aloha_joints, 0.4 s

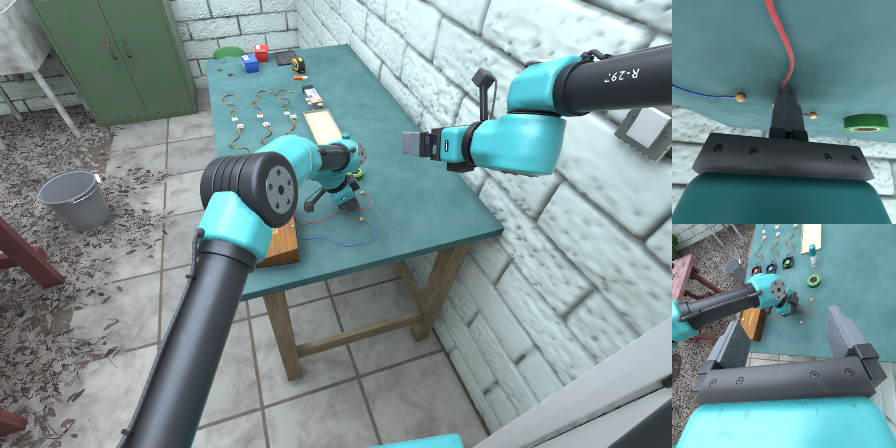R joints 5 8 115 82 17 78, 569 -259 350, 81 39 -44, 33 -92 -20, 94. L joints -24 74 58 7 43 115, 750 -153 19, 5 -45 -89, 99 11 0, 0. Camera 48 -11 720, 67 -9 -74, -13 -99 0
[-0.423, 1.294, 1.006, 0.126, 0.753, 2.007, 0.00, 0.088, 0.134, 2.006, 1.430, 0.290, 1.368, 1.00]

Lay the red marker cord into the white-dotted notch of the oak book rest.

[-0.440, 1.250, 1.044, 0.104, 0.752, 1.969, 0.00, 0.088, 0.134, 2.006, 1.430, 0.290, 1.368, 1.00]
